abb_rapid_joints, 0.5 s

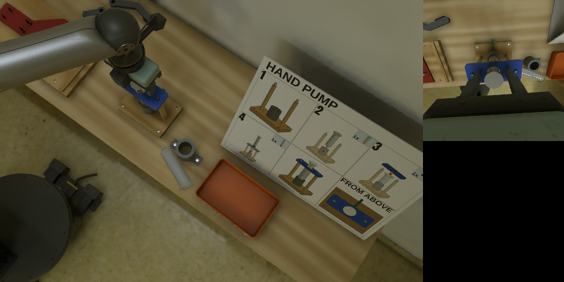R joints 34 38 7 66 -4 77 -28, 579 -306 182, 0 0 -100, 1 -100 0, 54. Torso joints 426. Camera 399 -632 1027, 19 14 -97, 59 -81 0
MoveAbsJ [33.5,37.9,6.9,66.0,-4.4,76.5,-27.7], vmax, fine, tool0;
g_MoveTo 54.4;
Set_torso [425.8];

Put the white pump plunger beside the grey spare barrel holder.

MoveAbsJ [33.5,37.3,6.8,67.3,-4.5,75.3,-27.6], vmax, fine, tool0;
g_MoveTo 14.4;
